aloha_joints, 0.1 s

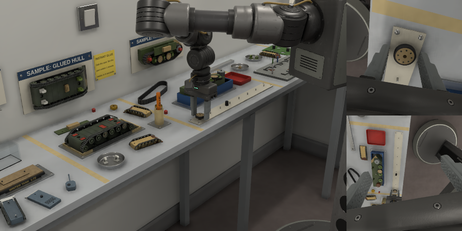R joints 163 -3 -138 82 -51 78 -137, 457 -77 507, 0 0 -100, -79 -61 0, 110. L joints 103 63 -127 137 -68 -14 88, 330 383 25, 0 0 -100, 95 33 0, 47. Torso joints 693. Base. Camera -904 1157 694, 80 -43 -42, -48 -88 -2
[1.793, 1.100, -2.222, 2.386, -1.179, -0.252, 1.535, 0.42, 2.839, -0.056, -2.413, 1.436, -0.891, 1.363, -2.395, 1.00, 0.693, 0.000, 0.000, 0.000]

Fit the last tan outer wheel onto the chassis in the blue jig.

[1.793, 1.101, -2.222, 2.386, -1.179, -0.252, 1.534, 0.27, 2.840, -0.056, -2.413, 1.437, -0.891, 1.363, -2.394, 1.00, 0.693, 0.000, 0.000, 0.000]
